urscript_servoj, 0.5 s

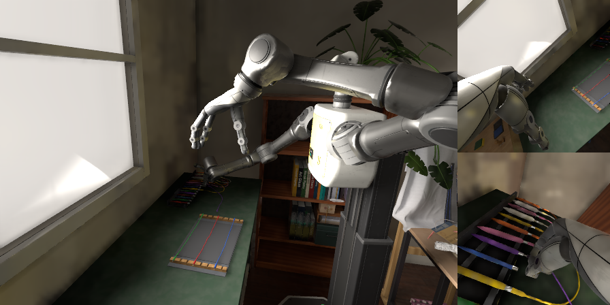R joints 26 44 -38 74 15 -88 133, 637 -549 23, 25 -5 -97, -20 -98 0, 0, tips 18 43 123, 20 58 124, 7 48 70, -11 46 62. L joints 55 112 -26 130 109 -65 27, 482 380 548, 0 0 -100, -94 34 0, 104, tips 9 10 133, 25 -112 135, 6 -113 135, -11 -113 131. Torso joints 828. Base. Camera 451 1007 718, 2 -96 -29, -100 -3 2
servoj([0.4622, 0.7681, -0.6646, 1.2926, 0.2575, -1.5368, 2.3228]) # right
rq_move(255) # right
set_thumb([0.018, 0.043, 0.123]) # right
set_index([0.020, 0.058, 0.124]) # right
set_middle([0.007, 0.048, 0.070]) # right
set_ring([-0.011, 0.046, 0.062]) # right
servoj([0.9672, 1.9521, -0.4569, 2.2743, 1.8978, -1.1317, 0.4685]) # left
rq_move(0) # left
set_thumb([0.009, 0.010, 0.133]) # left
set_index([0.025, -0.112, 0.135]) # left
set_middle([0.006, -0.113, 0.135]) # left
set_ring([-0.011, -0.113, 0.131]) # left
set_torso([0.828])
set_base([0.000, 0.000, 0.0000])

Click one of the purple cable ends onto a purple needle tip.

servoj([0.4754, 0.7617, -0.6675, 1.2709, 0.2590, -1.5293, 2.3173]) # right
set_thumb([0.022, 0.073, 0.105]) # right
set_index([0.025, 0.031, 0.104]) # right
set_ring([-0.011, 0.047, 0.061]) # right
servoj([0.9674, 1.9487, -0.4564, 2.2733, 1.8956, -1.1342, 0.4699]) # left
set_base([0.000, 0.000, 0.0002])
